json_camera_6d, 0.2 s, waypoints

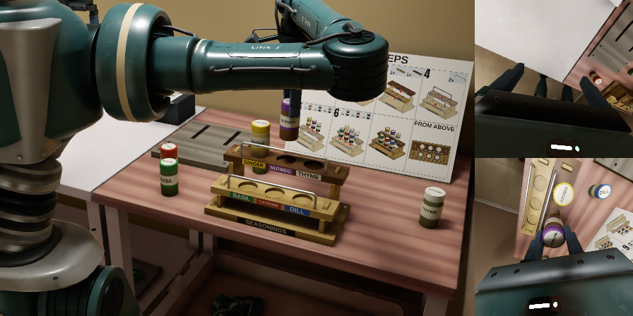R 110 -104 1087, -2 89 45, -15 -45 88, 39. L -402 -289 1292, -2 89 45, 99 9 -14, 110. Base. Camera 1446, 2 -89 -45
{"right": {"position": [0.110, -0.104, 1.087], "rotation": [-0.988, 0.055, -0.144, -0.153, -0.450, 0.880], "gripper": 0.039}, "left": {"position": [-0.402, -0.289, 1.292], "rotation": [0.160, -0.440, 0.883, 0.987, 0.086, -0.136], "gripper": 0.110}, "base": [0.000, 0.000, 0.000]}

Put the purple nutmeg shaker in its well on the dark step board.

{"right": {"position": [0.105, -0.102, 1.092], "rotation": [-0.995, 0.032, -0.097, -0.101, -0.452, 0.886], "gripper": 0.034}, "left": {"position": [-0.402, -0.289, 1.291], "rotation": [0.160, -0.440, 0.883, 0.987, 0.086, -0.136], "gripper": 0.110}, "base": [0.000, 0.000, 0.000]}
